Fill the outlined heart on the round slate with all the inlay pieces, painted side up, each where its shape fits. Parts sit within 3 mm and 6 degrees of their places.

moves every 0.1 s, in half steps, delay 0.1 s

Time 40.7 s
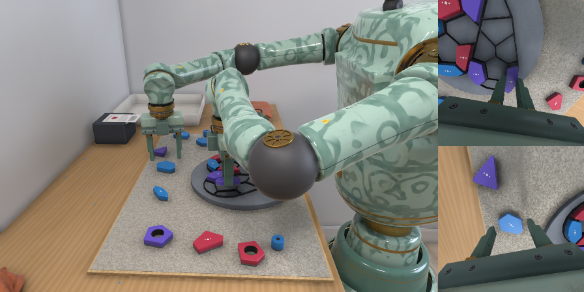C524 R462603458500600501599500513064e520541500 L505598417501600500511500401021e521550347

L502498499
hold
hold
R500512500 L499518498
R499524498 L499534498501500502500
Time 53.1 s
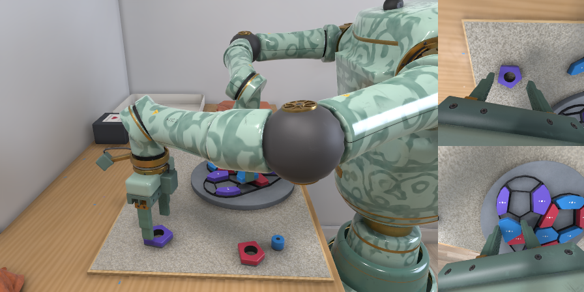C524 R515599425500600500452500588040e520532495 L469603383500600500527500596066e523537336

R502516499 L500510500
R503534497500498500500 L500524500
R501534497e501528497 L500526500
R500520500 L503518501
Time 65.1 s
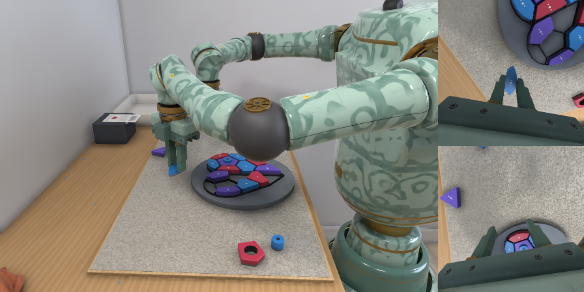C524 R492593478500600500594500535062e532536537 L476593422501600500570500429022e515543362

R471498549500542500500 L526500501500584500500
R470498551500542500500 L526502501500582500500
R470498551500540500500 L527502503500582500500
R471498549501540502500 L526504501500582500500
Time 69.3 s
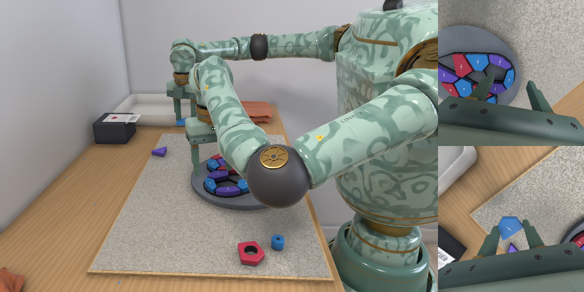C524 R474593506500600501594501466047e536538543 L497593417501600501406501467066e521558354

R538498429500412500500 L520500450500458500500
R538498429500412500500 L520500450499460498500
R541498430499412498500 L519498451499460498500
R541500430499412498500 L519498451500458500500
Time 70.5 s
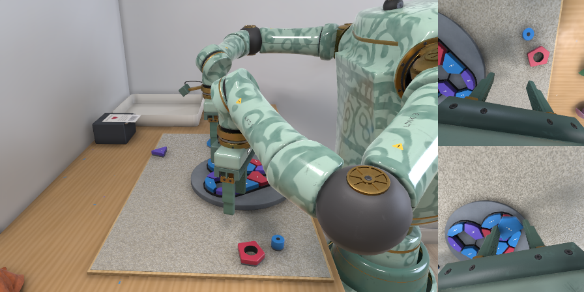C524 R499593462500600501499499600047e526530528 L508593386501600501469501405066e537550322

R542502428500412500500 L520512450500458500500
R540504428500412500500 L519520451499460498500
R538512433499416498500 L519530453497462499500
R533518439499424498500 L516534456498464501500
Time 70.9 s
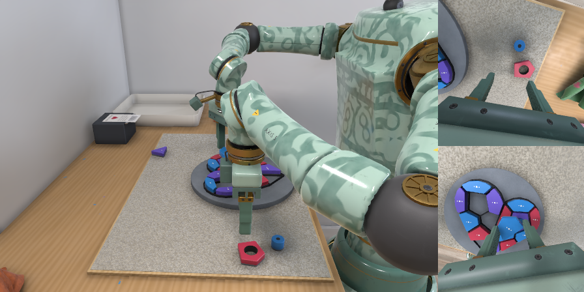C524 R507594446500600501439499579047e522527517 L512596375501600501499501400066e546548314

R529520449498438501500 L513532466500470500500
R521518463498454501500 L510524475500480500500
R512510481498474501500 L508514487500488500500
R506504494 L504506494
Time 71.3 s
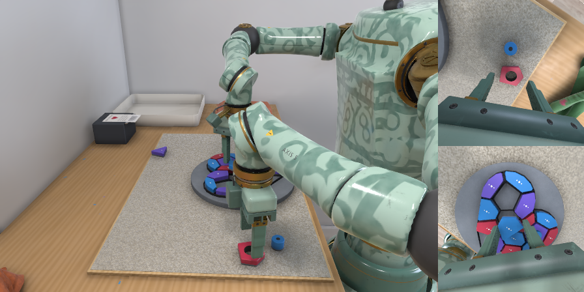C524 R512598437500600501412500548047e520528507 L515602369501600500518500402066e554548309

R502500499500498500500
hold
hold
R502512499 L501512502
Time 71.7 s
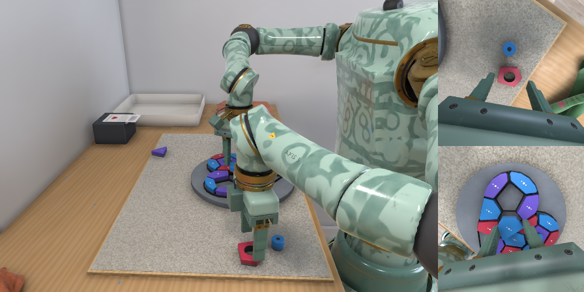C524 R512598436500600500411500546047e520528506 L515603368501600500519500402066e555548308

R502526499500502500500 L501526502
R502528499 L500526500
R500518500 L500518500
R502508499
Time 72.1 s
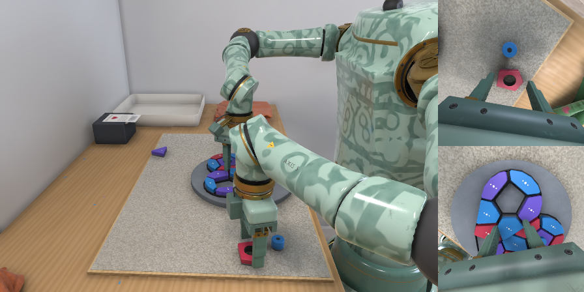C524 R512603436500600501412500547047e520531506 L515607368501600500519500402066e555549309

L502502499
hold
hold
R503500501500500500510 L500500500500500500460
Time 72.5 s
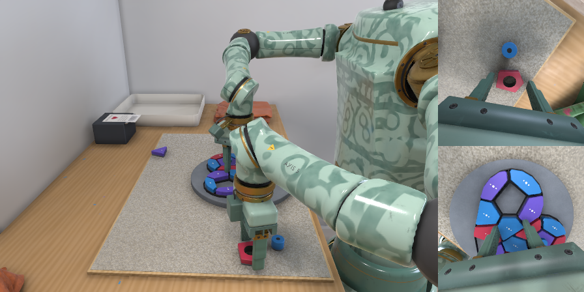C524 R512603436500600500412500547047e520531505 L515608368501600500519500402066e555550309

R501500502500500500506 L500500500500500500460
L501500502500500500460
R500500500 L502498499498500501490
R502496499 L502494499500500500490
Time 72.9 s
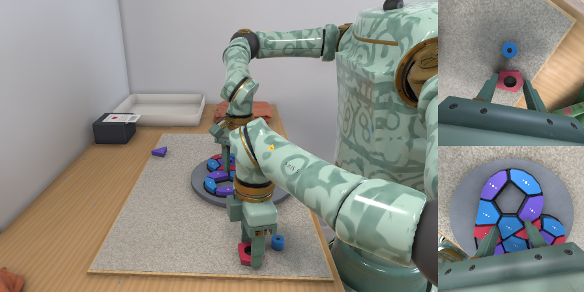C524 R512603436500600500412500547053e520531506 L515608368501600500519500402051e555550309

R502472499 L500472500500500500490
R499448503 L499446504500498500500
R482446515500504500500 L499432520500486500500
R464460530500510500500 L495436538500472500500
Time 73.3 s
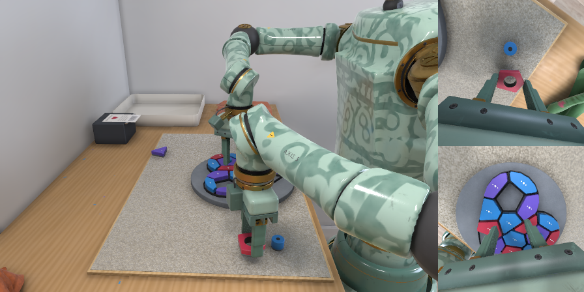C524 R512597437500600500412500547053e520528506 L515601369500600500521500402051e554548309

R437478550500514500500 L489456564500452500500
R419490563500518500500 L485474584500436500500
R407498572500520500500 L484490593499428498500
R404500575500522500500 L484496597500422500500
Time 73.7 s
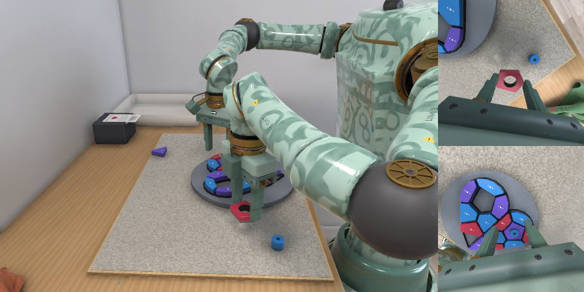C524 R498593448500600500417500556053e522524513 L512593383500600500555500417051e543545316

R402500577500522500500 L483498600500420500500
R402498577501522502500 L483498600500420500500
R402500576501522502500 L485500599500422500500e441490585
R404504575501522502500 L484502597501422502500
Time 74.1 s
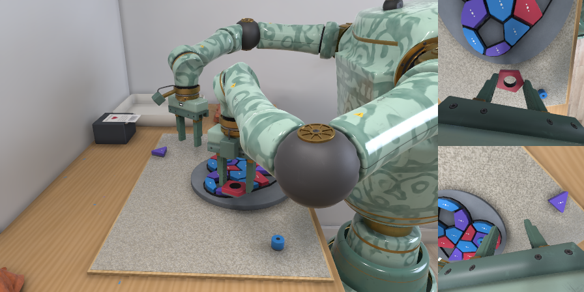C524 R477593464501600500428500569053e523525518 L509593404501600499592499460051e527542332

R410524570501520502500 L486512592503426501500
R422544560501518502500 L486518579503436501500
R440550545501514502500 L490520561503452501500
R460544529501508502500 L493516541503468501500
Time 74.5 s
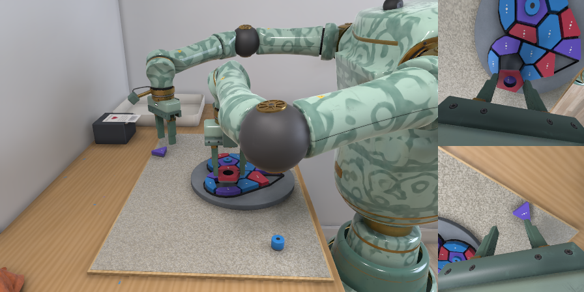C524 R459599478501600500438500579053e521529513 L506596422501600500600499508051e518541349

R481526513501504502500 L499510520503484501500
R494510502 L502502506500494500500
hold
hold
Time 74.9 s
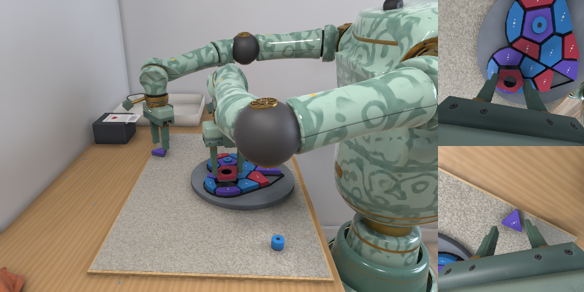C524 R455603481500600501440500580053e521534508 L505598426500600500598499519051e516541355

hold
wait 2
R501498497 L501500497
hold
hold
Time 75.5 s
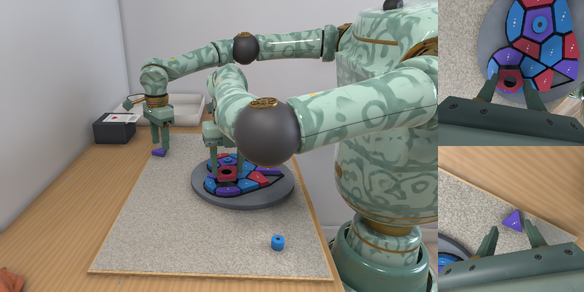C524 R455603481500600501440499580053e521534508 L505598426501600500598499519051e516541355

hold
R500512500 L500512500500498500500
R500524500 L500526500
R500526500 L500528500
R501516502 L500520500
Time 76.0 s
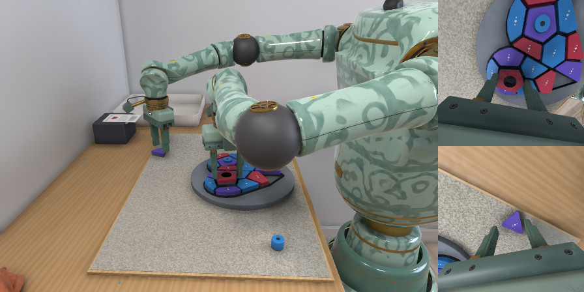C524 R455606481500600501440500580053e521536507 L505600426501600500598499520051e517543355

R503508501
hold
hold
hold
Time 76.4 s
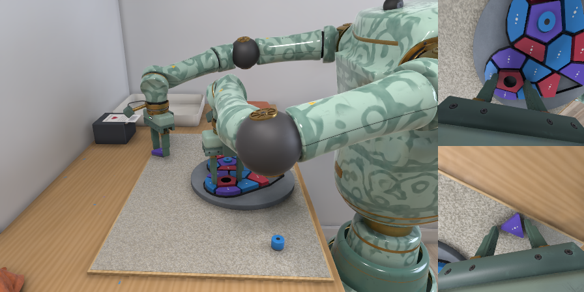C524 R455609481500600501440499580053e521537507 L505603426501600500598499520051e517545355

R500498500502500499460 L503500501500498500510
R500498500502500499460 L503500501500498500506
R502498499500500500460
R502498499500500500490
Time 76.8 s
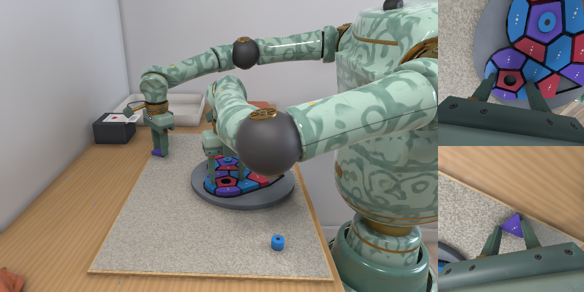C524 R455609481500600501440499580040e521537506 L505603426501600500598499521057e517545355

R500484500500500500490 L502484499
R500458500500500500490 L502458499
R511436494501502502500 L504444492501502502500
R531430485500506500500 L510452481500506500500e501474480
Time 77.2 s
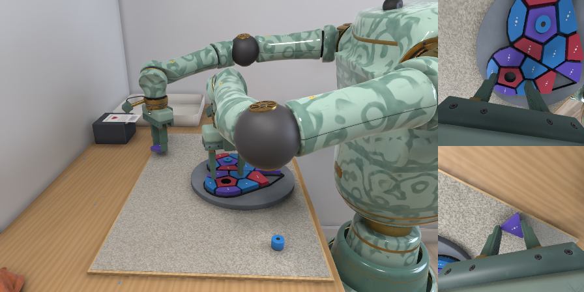C524 R455603481500600501440499580040e521535507 L505598426500600501598499520057e517542355

R553442470500512500500 L518470466500510500481
R574462457499520498500 L522488454500512500500
R589480447499524498500 L527496444500514500500
R598492441499526498500 L531500438499516498500
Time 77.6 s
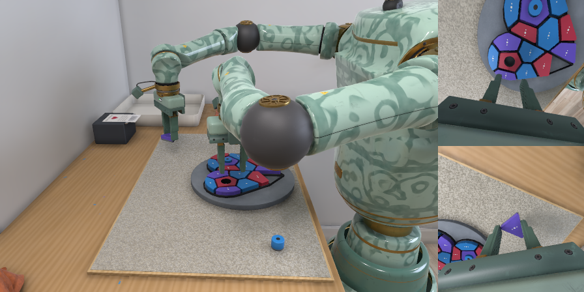C524 R467593474500600501449499586040e522526516 L508593418500600501599500513038e518538348

R604498439499526498500e506506523 L532500435499518498500
R602500440499526498500 L530500436498518501500
R602500440499526498500 L530500436498518501500
R602500440499526498500 L530500436500516500500
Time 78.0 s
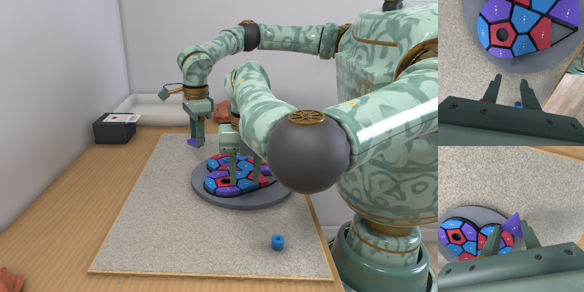C524 R487593461500600501466499594040e524526522 L515593405500600501600500500038e525539335

R604502439499526498500 L532500435499516498500
R601500438499524498500 L530500436499518498500
R601500438500524500500 L530504436498518501500
R604502439500526500500 L530514436498516501500
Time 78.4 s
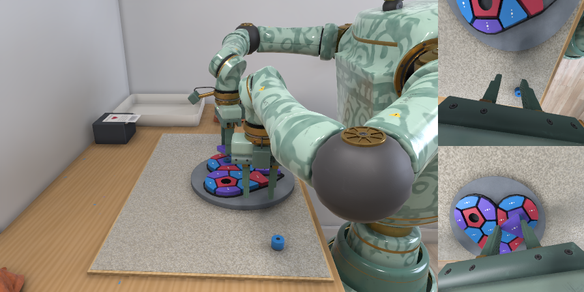C524 R508593448500600501484499599040e523528519 L521593391500600501599500488038e535539322

R598508441499526498500 L529524439500516500500
R587518447499522498500 L527532444499514498500
R572524457499518498500 L522532454499512498500
R552522468500514500500 L516528469500510500500
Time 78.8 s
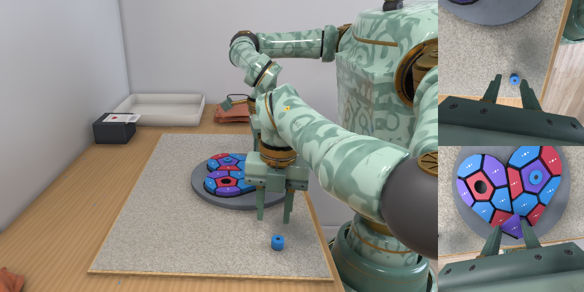C524 R528595437500600501501499600040e521533509 L527598378500600500597500477038e548541311

R530514483500508500500 L508518482
R513508493
L501500497
hold
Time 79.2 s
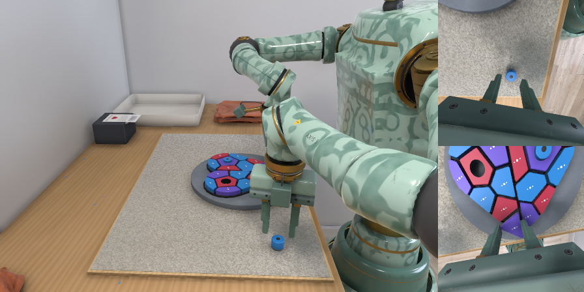C524 R533598433500600501506499600040e520537503 L528602375500600501596500473038e554542307

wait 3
R501498502 L501500502
hold
L501498502
L501498502
hold
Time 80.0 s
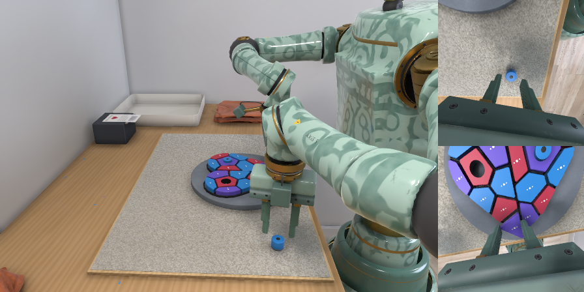C524 R533598434500600500506499600040e520537504 L528601375500600500596500474038e554542308

R501502502 L500502500
R503514501 L503514501
R504524501 L503524501
R503524501 L503526501
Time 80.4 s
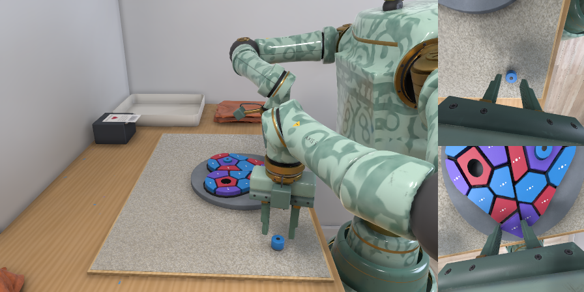C524 R533600434500600501506499600040e520537504 L528603375500600501596500473038e553542308

R503518501 L500520500
R503510501
hold
R500500500
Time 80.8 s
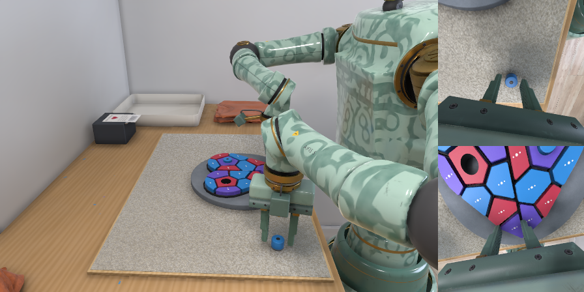C524 R534603434500600500506500600040e520540504 L528607375500600500596500474038e553544308

hold
R500500500500498500510 L502500499500500500462
R500500500500500500506
R500500500500500500500
hold
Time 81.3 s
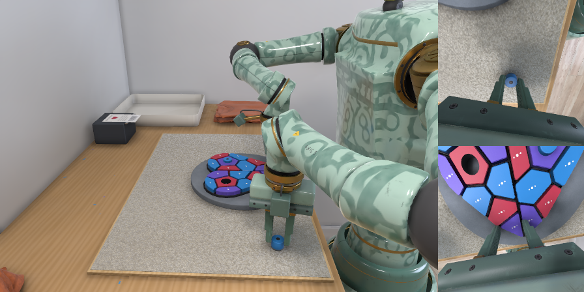C524 R533603434500600500506500600046e521540504 L528607375500600501596500473023e554544308

R500496500 L500494500
R502472499 L500472500
R503450501 L499446504
R501448510 L492432520
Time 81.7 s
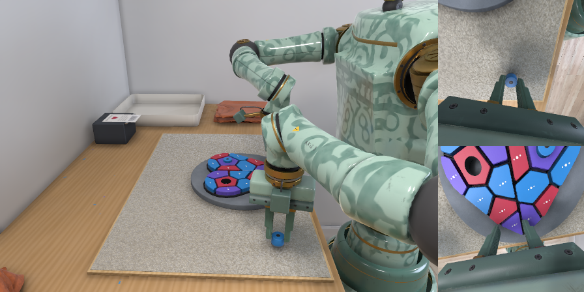C524 R533600434500600500505500600046e520539504 L528603375500600501596500473023e554543308

R502460523 L483436542
R502478535 L469460568
R502492546 L457486588
R502500552 L451498600
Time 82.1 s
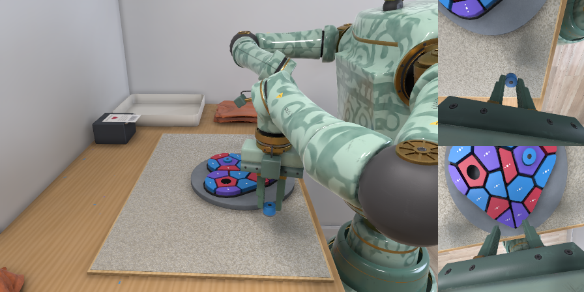C524 R534593439500600500505500600046e520533508 L524593386501600500596499474023e543539314

R502500554 L449498607
R504500554 L452498609e426510603
R504502554e520504555 L451502607
R503502550 L455510599501500502500
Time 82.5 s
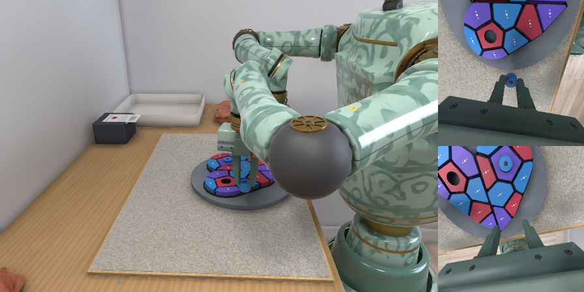C524 R534593450500600500505500600046e523532520 L513593408501600500596499474023e525540334

R501502544 L459516587
R501502532 L469518566
R501500521 L479516543
L490510520
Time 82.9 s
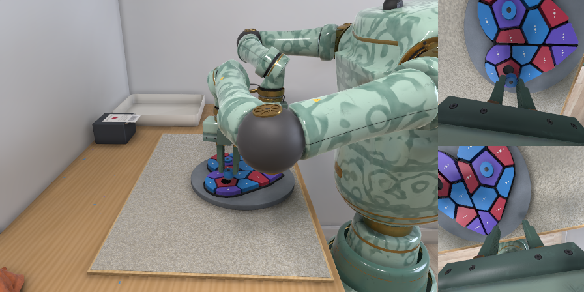C524 R535594459500600500505500600046e527533529 L505596424501600500596499473023e517543352

R501498504
hold
hold
L500506500
L500512500
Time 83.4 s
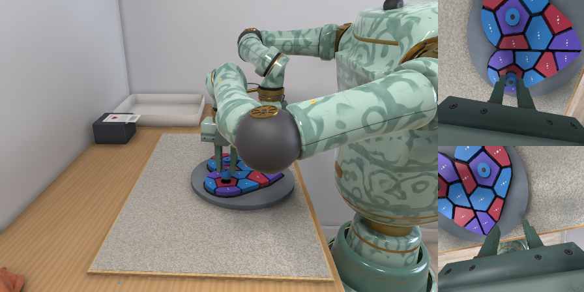C524 R535593459500600500505500600046e528533531 L504597426500600500596500474023e517544355

L500514500
L500514500
R502500499
L502502499
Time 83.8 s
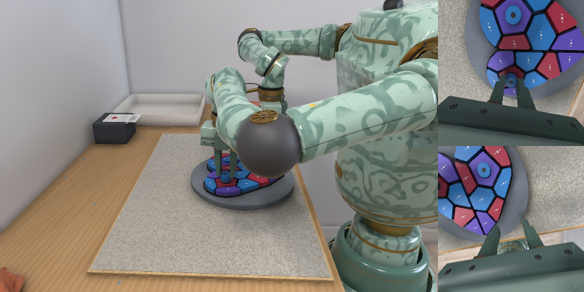C524 R535593459500600500505500600046e528533531 L504600426500600500596500473023e517546355

hold
hold
L500504500
L500510500
L503514501
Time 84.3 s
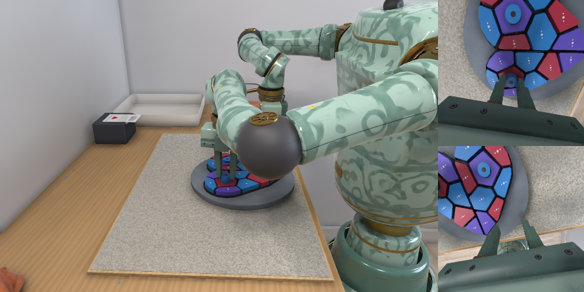C524 R535593459500600500505500600046e528533531 L504600426500600500596500474023e517546355

L503512501
L500508500
L500502500
hold
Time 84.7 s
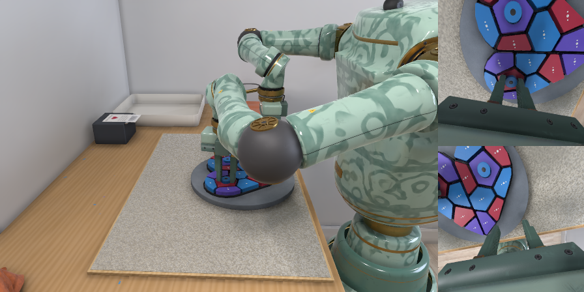C524 R535593459500600500505500600046e528533531 L504603426500600500596500473023e518548355

hold
L500498500500500500510
L500498500502500499506
hold
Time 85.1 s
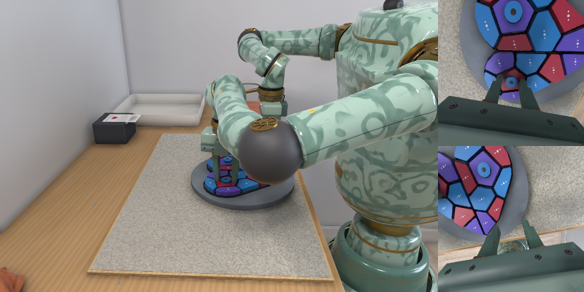C524 R535593459500600500505500600046e528533531 L504603426501600500596500473033e518548355

L502500499500500500500
R500484506 L502486499
R497458516 L502458499
R496438529 L500438489
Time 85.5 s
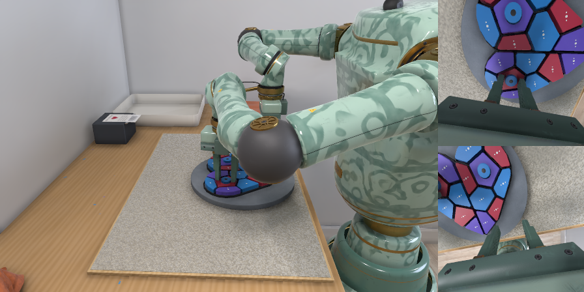C524 R534591460500600500505500600046e528532531 L504601426501600501596500474029e518548355

R496434542 L500432470e501458472
R493440551 L498432446e510458450
R491454557 L496434425e519456434
R492470556 L495436410e529456426
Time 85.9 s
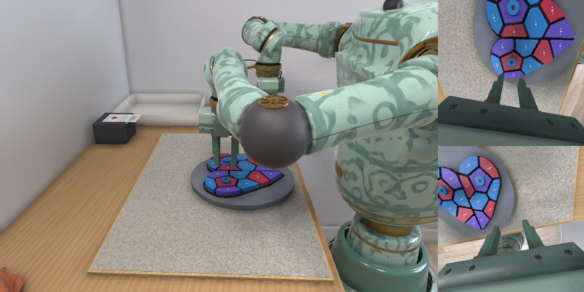C524 R533578469500600500505500600046e533524540 L504587418500600501596500474029e518539349

R495486551 L495438408e536460423
R493496541 L494452419e535470437
R496500529 L495476440e527486456
R498500518 L498494465
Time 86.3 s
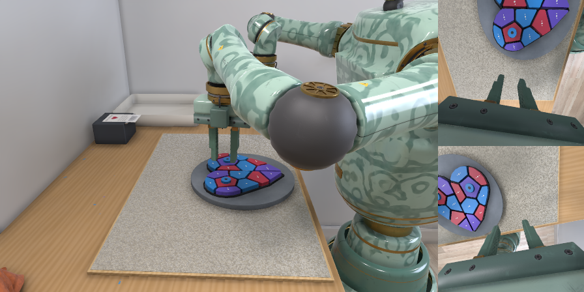C524 R532576479500600500505500600046e541521550 L502576401500600501596500474029e525531334

R499500509
hold
L500500500
hold
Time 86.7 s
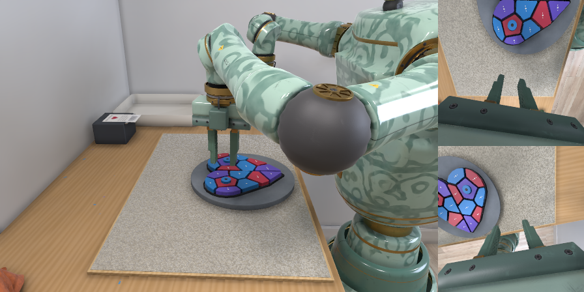C524 R531576481500600500505500600046e543521552 L502576398501600501596500473029e527531330

hold
hold
hold
hold
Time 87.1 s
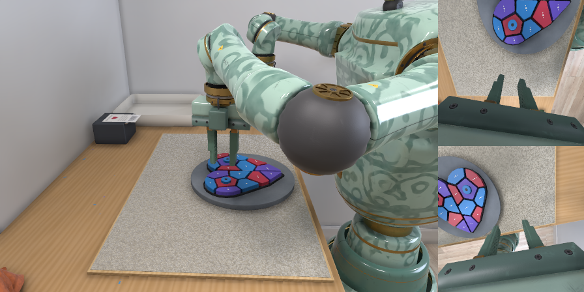C524 R531576481500600500505500600046e543521552 L502576398501600501596500474029e527531330

hold
hold
hold
hold
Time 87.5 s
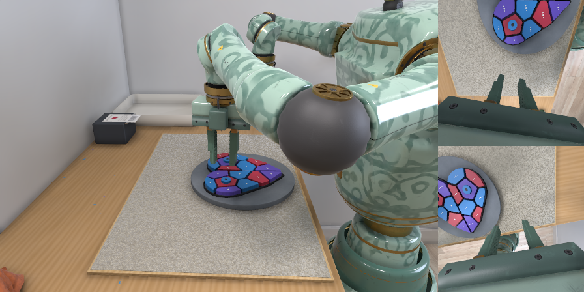C524 R531576481500600500505500600046e543521552 L502576398501600501596500474029e527531330

done
